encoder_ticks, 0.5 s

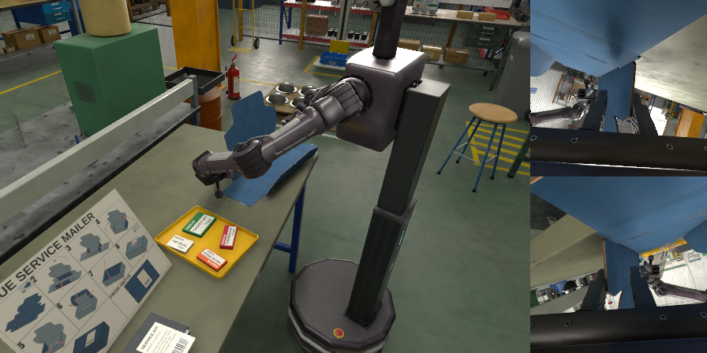R joints 48 48 -75 66 -43 46 35, 519 -154 913, 7 91 -41, -96 18 23, 28. L joints 45 54 -73 68 -42 48 36, 508 199 912, 12 -90 -41, 94 24 -24, 28. Torso joints 840. Base. Camera -308 1118 1742, 48 -66 -58, -80 -60 3
2596,2592,1195,2803,1563,2571,2451,28,2557,2658,1223,2827,1574,2589,2457,28,840,0,0,2048

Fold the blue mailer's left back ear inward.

2607,2622,1192,2813,1545,2586,2446,35,2570,2660,1210,2833,1567,2575,2443,31,840,0,0,2048
